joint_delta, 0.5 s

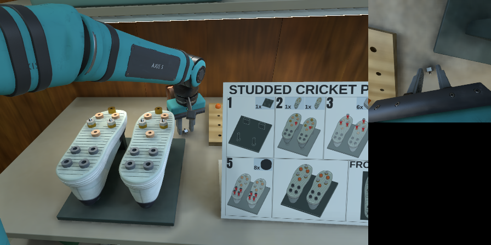R joints 41 4 111 8 59 -54, 556 -388 20, 16 3 -99, -16 99 0, 31. Base. Camera -83 -265 478, 82 -15 -55, -21 -98 -5

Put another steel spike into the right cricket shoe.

R500501501500499500481 B500500500
